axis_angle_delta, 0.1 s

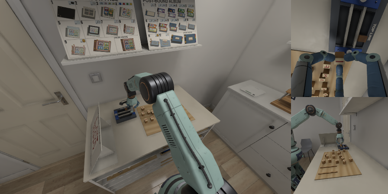R 620 57 89, 6 0 -100, 93 -37 6, 25, tips 0 -20 132, 18 10 132, -17 10 132. Base. Camera 47 177 722, 70 -29 -65, -39 -92 0

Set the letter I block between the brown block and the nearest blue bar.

position: 5.3 2.1 -0.6; rotation: 0.13 -0.31 -0.94 6.4; gripper: 1.0; thumb: 0.0 0.7 -0.4; index: -1.0 -0.5 -0.6; middle: 0.9 -0.5 -0.6
base: 0.0 0.0 0.0
